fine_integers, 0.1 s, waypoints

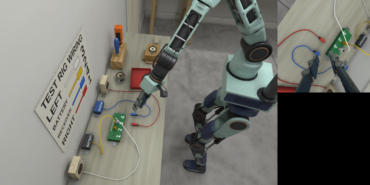R 471 305 108, 32 27 -91, 40 83 39, 32. Camera 310 846 902, 18 -60 -78, -95 -31 2
47072,30527,10787,6801,27598,5039,3219

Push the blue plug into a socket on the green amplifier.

46625,29791,9987,4033,27173,3622,3220
